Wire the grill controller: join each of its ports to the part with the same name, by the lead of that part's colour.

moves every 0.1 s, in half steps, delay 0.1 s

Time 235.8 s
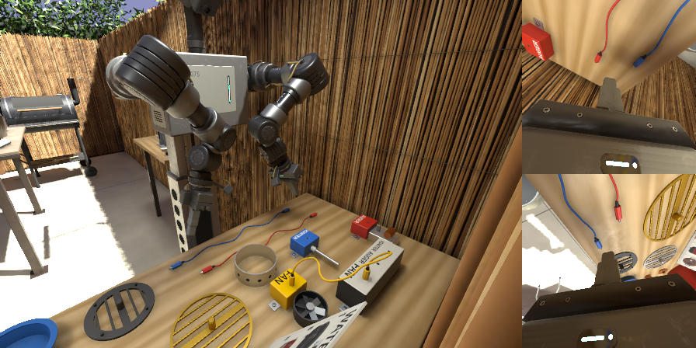C523 R452606386480592466558483421000e453502368 L536606448544587522423524559000e541502453

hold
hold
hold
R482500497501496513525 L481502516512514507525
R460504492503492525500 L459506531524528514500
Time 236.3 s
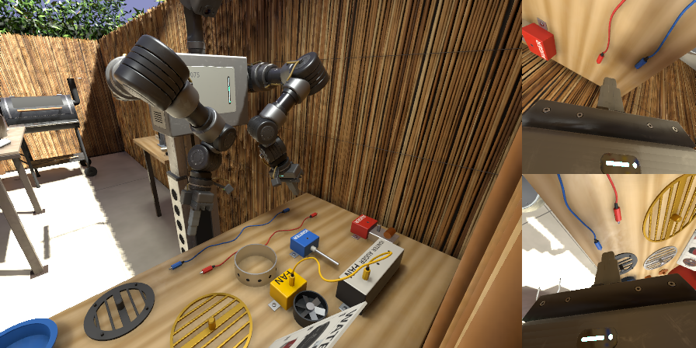C523 R452606386480592466558483421000e452502368 L536606448545587521424525560000e540502453

R446514489504490532500 L445516540534538518500
R449528488505490530500 L446528537532536517500
R466548493504494523500 L464548524523524513500
R486560497 L485560511
R498554499 L499556504501502503500
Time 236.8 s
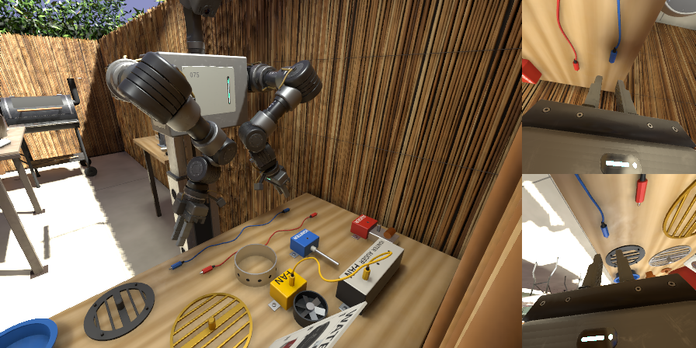C523 R442613384463587467566500425025e453508368 L525613456541586530440500580025e535508450

R502538501 L502538501
R499518502 L500518500
hold
R500500500
L500500500
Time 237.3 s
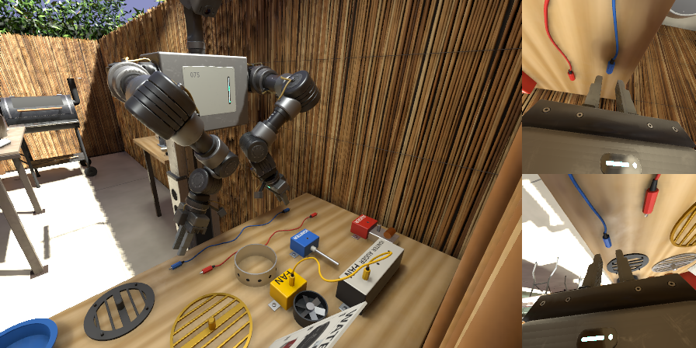C523 R441620384462586467566500425025e453516369 L525620456540587530441500580025e534515450

hold
hold
hold
R498506499 L501506503
R498514499 L503514503
R495526496 L507528505
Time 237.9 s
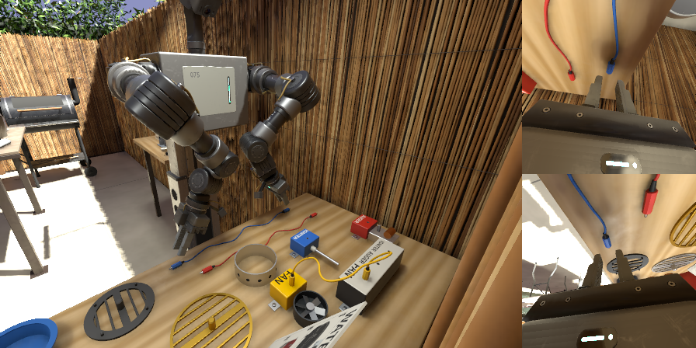C523 R442620384462587467566500425025e453516369 L525620456540587529441500580025e534515450

R493536495 L509538506501498498500
R491542494502498501500 L510542506
R493540495 L509540506
R495530496 L507530505
R496518499 L503520503
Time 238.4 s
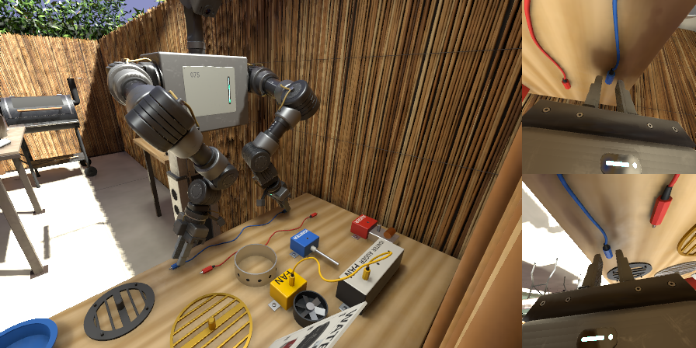C523 R440629383462587467566501425025e452523369 L527629457541586530440500580025e534522451

R498508499
hold
R500500500 L500500500
R500500500498500499475 L500500500500498500475
hold
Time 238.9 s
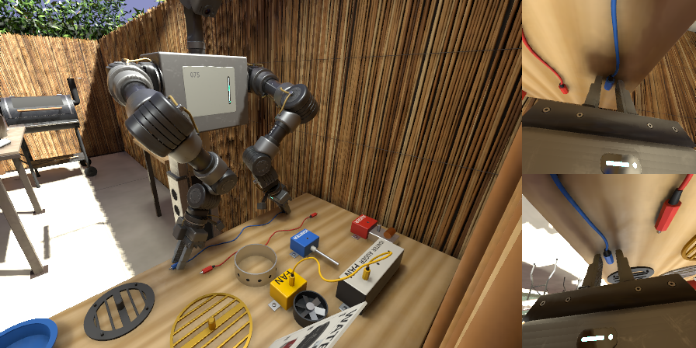C523 R440631383462587467566500425025e451525369 L528632458540586530440500580025e534525451

R500500500500500500500
hold
hold
hold
R500488500 L503488499
R501472498 L503472497
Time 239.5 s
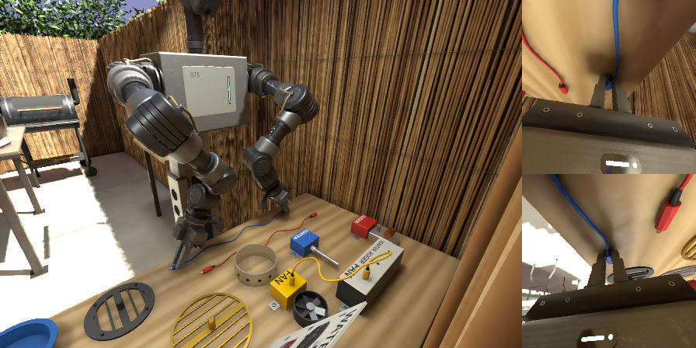C523 R440631382463587467566500425013e451526369 L528632458540586531439500579013e534525451

R503446499e505450493 L506446491
R505428498 L508428486
R513416499498502495500 L515416478495496496500
R523416501498504488500 L523416470490490494500e513420501
R539428505497508480500 L531428461481484488500
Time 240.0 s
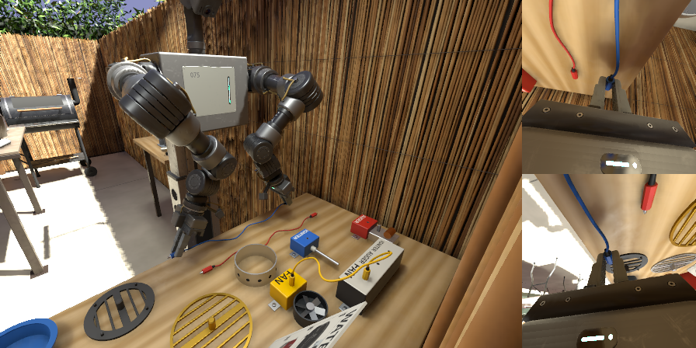C523 R441618382464587467566499425013e451514368 L530618455541586530439502579013e537513451

R555446507497510471500 L539442451473478482500
R573468512496514462500 L549464442461470478500
R586480516495516455500 L559476435453466477500
R596488519497518449500 L563484429447462476500
R599490523500518446500 L564486427444460479500
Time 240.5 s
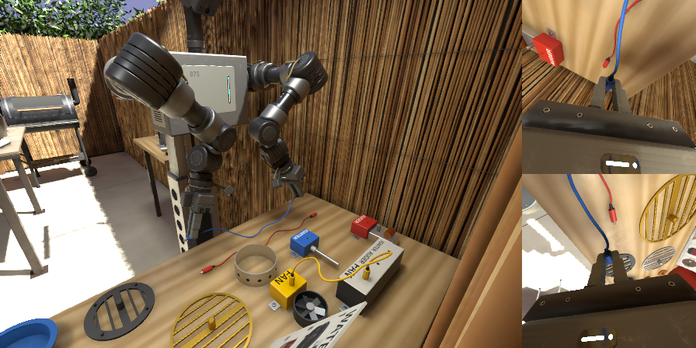C523 R455606384485593466556480419013e450501367 L540606442548586516426530560013e540501453

R599492523505518444500e491500494 L564488427440460482500
R599492523507518445500 L564488427438462483500
R601492523509518445500 L562488426436464487500
R601490523512518444500 L562488426437464492500
R601490523515518446500 L562488426435464495500
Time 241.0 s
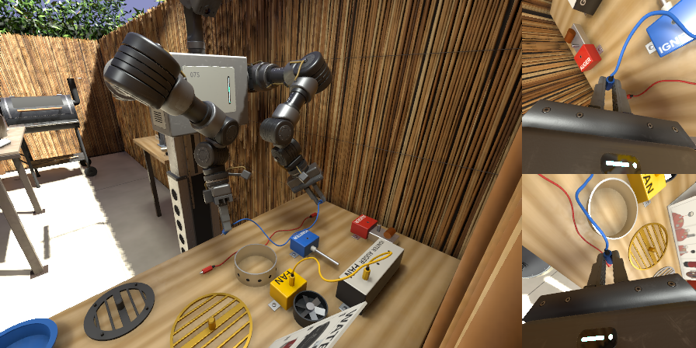C523 R480604389522592468528463412013e449502366 L555602424559581492420559510013e544501455

R599488523517516447500 L562488426434466497500
R598488524519514447500e454558475 L560488425434468499500e535532525
R598488524522514446500e442570472 L560488425432470503500e549548535
R598486524525512448500e432582475 L562488428432472507500e552548547
R596486524527512448500e434592482 L563488429432474509500e544538541
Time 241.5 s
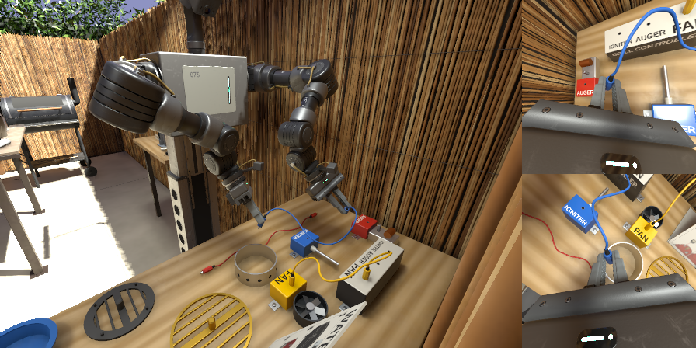C523 R505601395557578475499470405013e440514361 L570599405565569468426550455013e552508461

R593488520526508452500e450588495 L560488431435478511500e532528532
R586492516524506456500e473582508 L555492434441482513500e523524524
R577502512519504463500e495570517 L552498441452486511500e516526519
R570516509516502472500 L549506449464490509500e514538519
R561530505509500482500 L542512459476496505500
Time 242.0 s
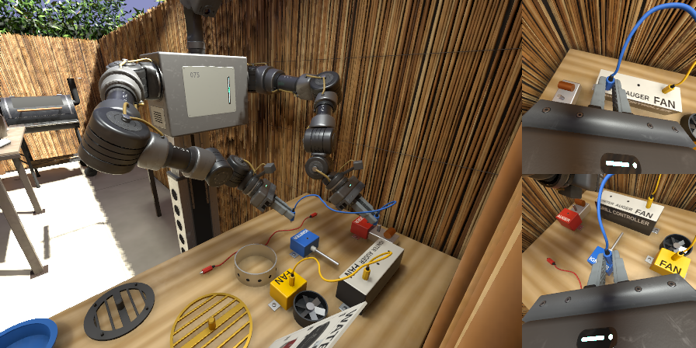C523 R527599399581556483484494401013e432533361 L585597388567554450435511425013e559516468

R551536501506500491500 L537518467486498503500
R535532499 L524516477
R520522497 L512512486
R507510499 L503506493500502500500
hold
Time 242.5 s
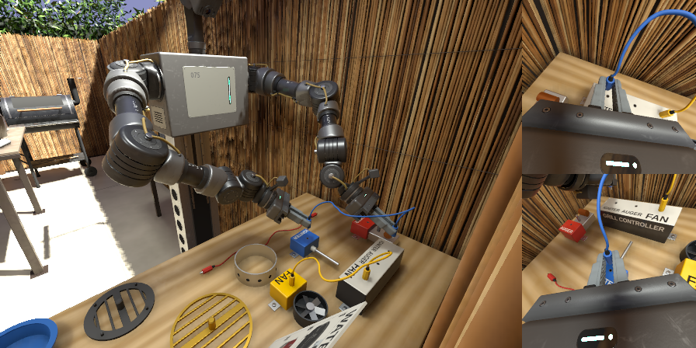C523 R538606399585550486483500401013e437541366 L593600381567550445437500423013e558522468

R499502502
L499500502
hold
hold
hold
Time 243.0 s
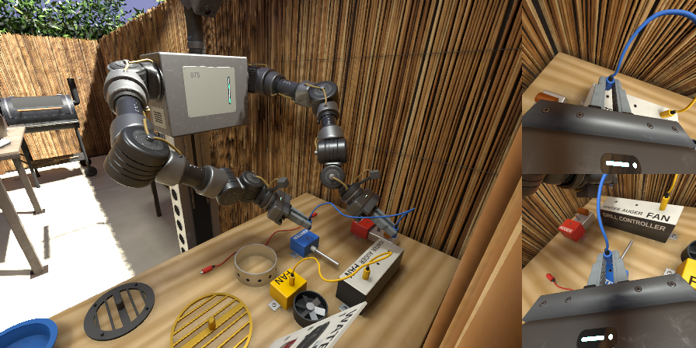C523 R539607399585550486483500401013e437541367 L593601381567550445436500423013e558523468

R499502502 L498504499
R500508504 L499510497
R501520507 L495520496
R503526508499500497500 L495526496e494532504
R501532509 L493530495
R501532509 L495532496
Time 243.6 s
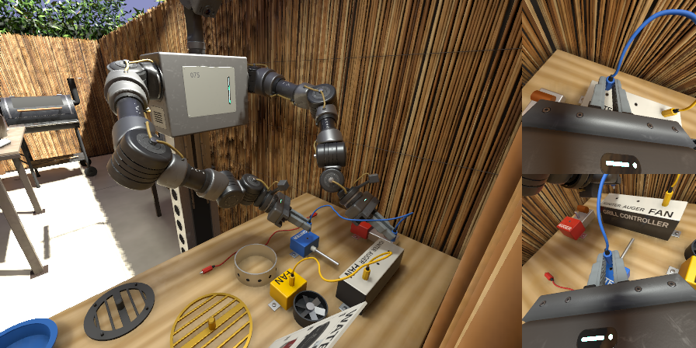C523 R539610400586550486483500401013e438545369 L592605380567550445436501423013e557528468

R500528506 L497528497
R501522503 L499524497
R499520502 L500522500
R500520500 L499522502
R498524499 L499526502
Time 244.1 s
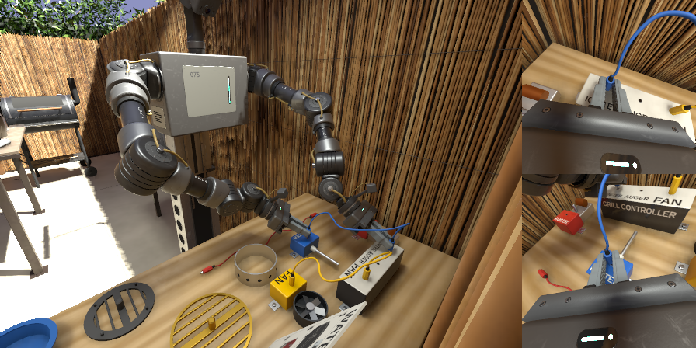C523 R539616401586549485483500401013e439549371 L592610379567550445436500423013e554532467

R500530500 L499532502
R500528500 L499534502
R500526500 L499538502504500506500
hold
hold
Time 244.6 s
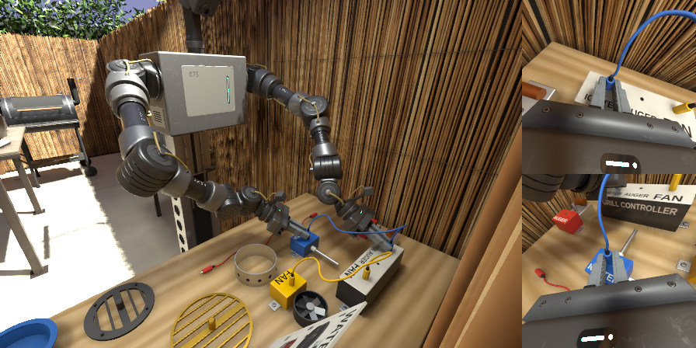C523 R539618401587547485483500401013e439551373 L591612379568547444437500423013e552535467

R500518500 L499522502
R500510500 L499512502
R500502500 L499504502
R500494500 L499496502
L499494502
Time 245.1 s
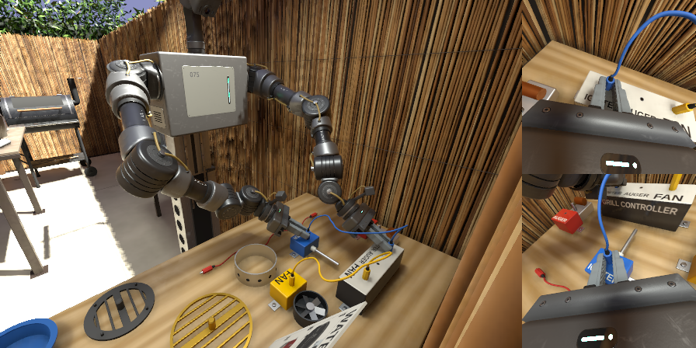C523 R539618401586548485483500401013e439551372 L592612379567549445436500423013e553534467

hold
hold
hold
R499498502500500500500 L499498502
hold
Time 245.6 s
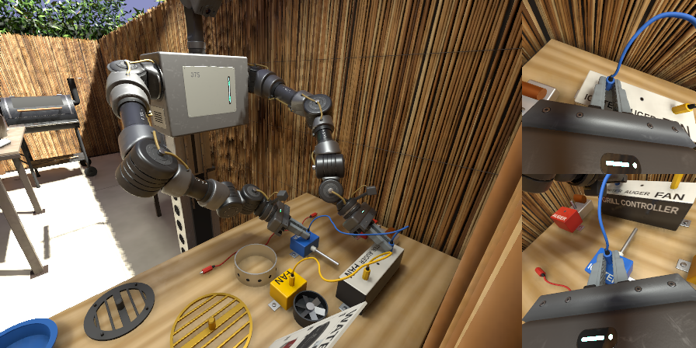C523 R539618401585550486484500401013e439550371 L592612379566551445436500423013e554533467

hold
L499498502500500500500
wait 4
R499498502500500500512 L499498502500500500512
hold
hold
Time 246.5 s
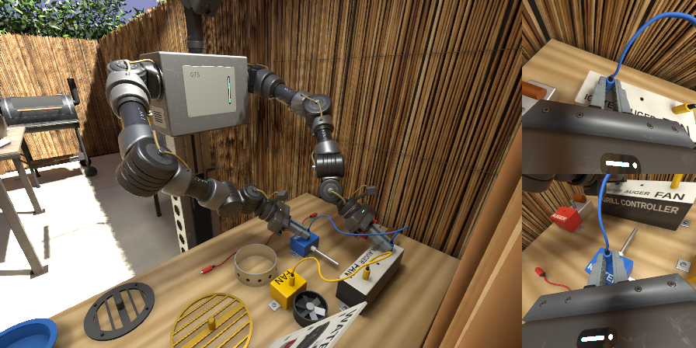C523 R539618401585550486483500401013e439550372 L592612379566551445436500423013e554534467

hold
R498502499
hold
hold
R498492499 L497498503503500499500
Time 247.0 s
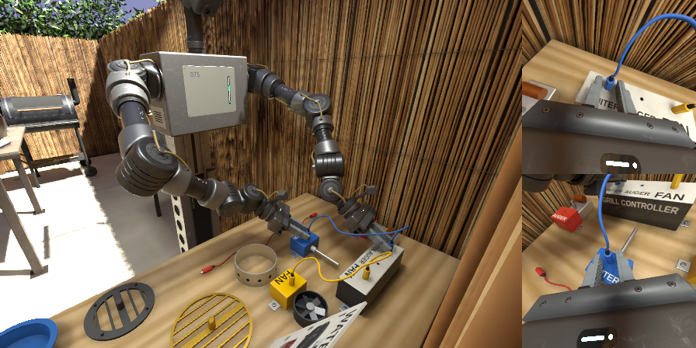C523 R539618401585550486484500401025e439550372 L592612379566551445436500423025e554533467

R493480501 L492490510504498500500
R484458502498502499500 L485478522511496500500
R473440502497504501500 L475468535519494501500
R463432500493502506500 L465464549529498499500
R455438499490500515500 L458464561537502500500
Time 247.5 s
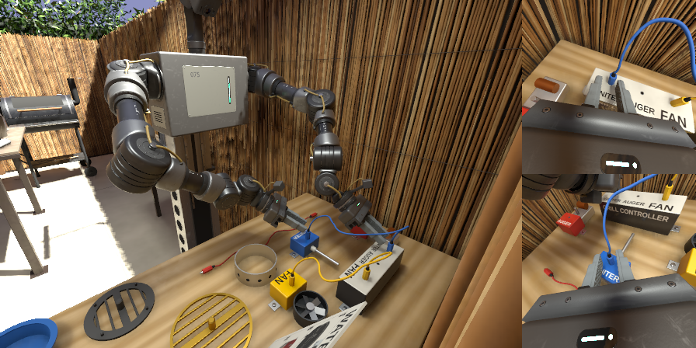C523 R534608402584551483482498402025e435544367 L587607386567557453438509422025e557528468

R448454496486498524500 L460470572548508500500
R440474493481494536500e503436477 L461478579556514499500
R434494488478488545500e529422488 L461486586562522501500
R429504484475484550500e551414501 L459490591566530503500e504456495
R426512481476482555500e562418512 L460492594565534505500e502440490
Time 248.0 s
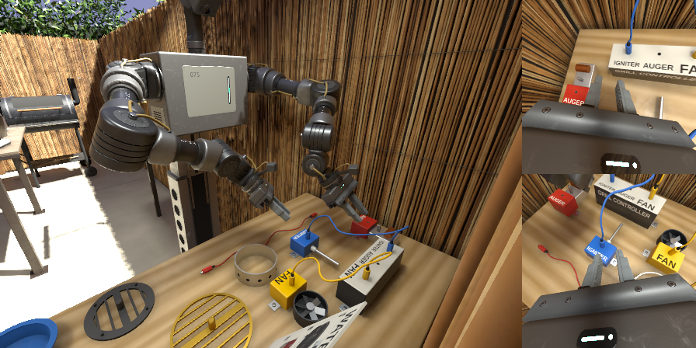C523 R521601401570568480491481402025e435531362 L578602403563572471430538440025e560521469

R422514479477480557500 L459494596566536507500e494422483
R421512477480480559500 L457494595565538511500e490420483
R419512476483478558500 L456496592563540515500e491434490
R415512474485478559500e539442520 L458502587560542516500e489444491
R412514471486478561500e535454521 L460510583560542516500e484466487
